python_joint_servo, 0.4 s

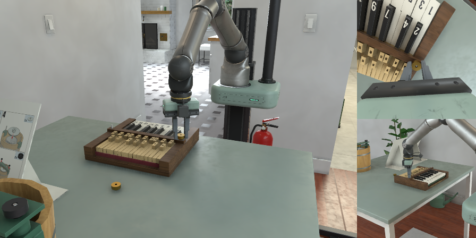R joints 9 51 8 77 -7 53 -33, 663 -53 81, 0 0 -100, -54 84 0, 24. Torso joints 492. Base. Camera 1494 266 464, -87 -34 -34, -37 93 0
arm.servo_j([0.165, 0.887, 0.131, 1.345, -0.125, 0.920, -0.579])
arm.gripper.move(0.024)
torso.move(0.492)
base.move(0.000, 0.000, 0.000)

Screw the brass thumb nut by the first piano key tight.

arm.servo_j([0.043, 0.886, -0.070, 1.342, 0.072, 0.922, 0.162])
arm.gripper.move(0.013)
